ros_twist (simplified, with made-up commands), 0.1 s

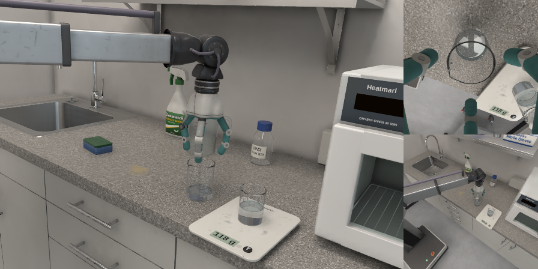R 462 710 127, 0 0 -100, 100 -4 0, 86, tips 0 -51 146, 44 26 146, -44 26 146. Camera 951 24 420, -56 78 -29, 80 60 7

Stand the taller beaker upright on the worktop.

twist: {linear: {x: 0.000, y: -0.002, z: 0.109}, angular: {x: 0.00, y: 0.00, z: 0.00}}
gripper: {position: 0.086}
thumb: {thumb_x: 0.000, thumb_y: 0.000, thumb_z: 0.000}
index: {index_x: 0.000, index_y: 0.000, index_z: 0.000}
middle: {middle_x: 0.000, middle_y: 0.000, middle_z: 0.000}
